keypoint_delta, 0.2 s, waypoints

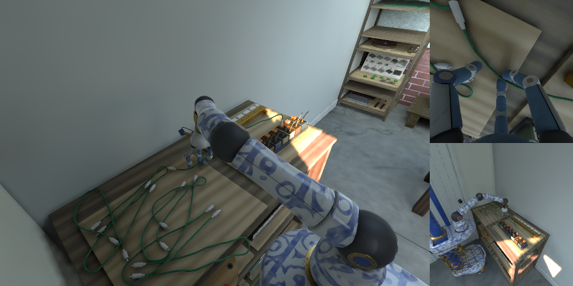R -83 664 704, -13 99 -10, 78 17 60, 29, tips 0 -47 147, 9 5 147, -10 5 147. Base. Camera 1537, -2 63 78, 100 3 0

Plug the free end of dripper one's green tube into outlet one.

R506497497507502506501499500i499500500m501500499 B500500500
